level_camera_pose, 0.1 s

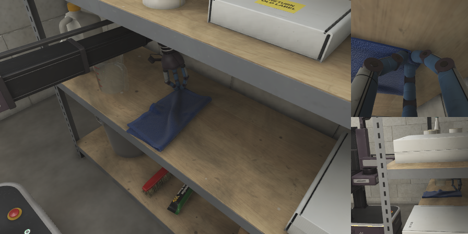R 17 631 882, 22 97 -9, 78 -12 61, 7, tips 0 -11 148, 10 5 148, -10 7 148. Camera 1176, 1 67 74, 100 -1 0
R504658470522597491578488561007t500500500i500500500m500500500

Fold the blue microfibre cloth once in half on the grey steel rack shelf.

R504656470531594487577483562000t500514494i484491491m514491492
